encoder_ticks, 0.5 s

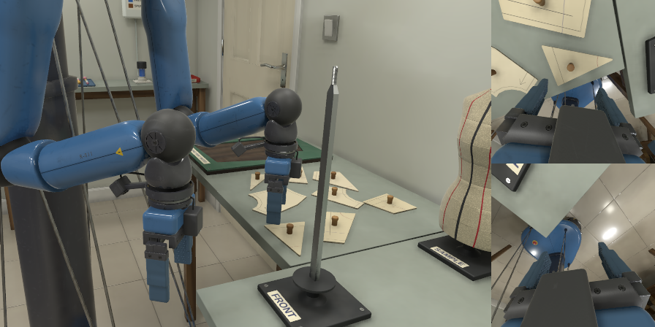R joints 8 -27 137 0 -110 -8, 260 -240 73, 0 0 -100, 0 -100 0, 94. L joints -27 0 113 0 -113 27, 388 60 67, 0 0 -100, 0 -100 0, 94. Torso joints 658. Base. Camera 470 -786 456, -17 93 -32, 98 19 3
2137,1746,3606,2048,793,1959,94,1743,2051,3332,2048,761,2353,94,658,0,0,2048

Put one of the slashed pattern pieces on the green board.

2137,1746,3605,2048,793,1959,94,1854,2132,3216,2050,796,2242,38,658,0,0,2048
